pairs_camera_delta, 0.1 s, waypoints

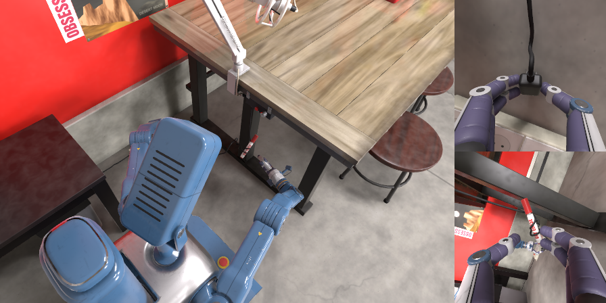R 164 41 1410, -51 -66 55, 38 41 83, 31, tips 0 -25 146, 12 24 147, -12 24 147. L -342 0 1769, 15 58 80, -46 76 -47, 29, tips 0 23 145, 12 -23 146, -12 -23 146. Camera 1491, 3 -58 -81

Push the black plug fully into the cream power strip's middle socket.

R: position x=+0 y=+0 z=+0 rotation rx=+0.0 ry=-0.2 rz=-0.1 grip=+1 thumb thumb_x=+0 thumb_y=-1 thumb_z=+0 index index_x=+0 index_y=+0 index_z=+0 middle middle_x=+0 middle_y=+1 middle_z=+0 | L: position x=-23 y=-45 z=-7 rotation rx=+9.7 ry=-6.8 rz=+13.4 grip=-15 thumb thumb_x=+0 thumb_y=-38 thumb_z=-22 index index_x=+0 index_y=+33 index_z=-15 middle middle_x=+0 middle_y=+32 middle_z=-14
